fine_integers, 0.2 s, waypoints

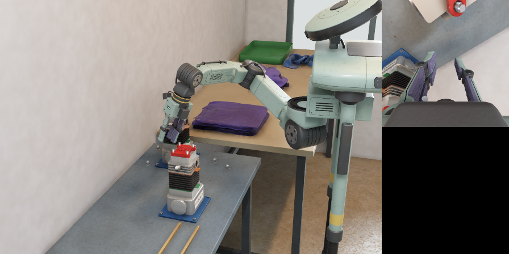R 707 69 233, 36 5 -93, 55 79 25, 38. Base. Camera 188 1638 992, 24 -88 -40, -97 -25 -3
70685,6929,23318,8868,26584,2313,3787,0,0,0

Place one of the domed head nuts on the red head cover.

73699,3526,20518,11129,25358,2658,3635,-2,-4,-2
